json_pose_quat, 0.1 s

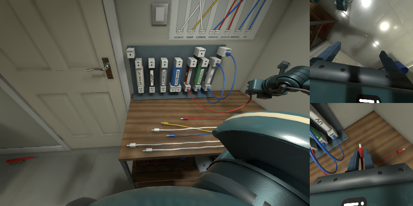R 200 -691 185, 45 -60 -66, -80 -60 -1, 15. L 301 378 210, 0 0 -100, 1 100 0, 110. Base. Head -34 38. Camera 101 -48 459, 65 -44 -61, -56 -83 0
{"right": {"position": [0.200, -0.691, 0.185], "rotation": [0.182, 0.814, -0.409, 0.369], "gripper": 0.015}, "left": {"position": [0.301, 0.378, 0.210], "rotation": [0.001, 0.003, 1.000, -0.002], "gripper": 0.110}, "base": [0.000, 0.000, 0.000], "head": [-0.592, 0.662]}

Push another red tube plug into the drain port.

{"right": {"position": [0.211, -0.647, 0.219], "rotation": [0.161, 0.833, -0.376, 0.374], "gripper": 0.000}}
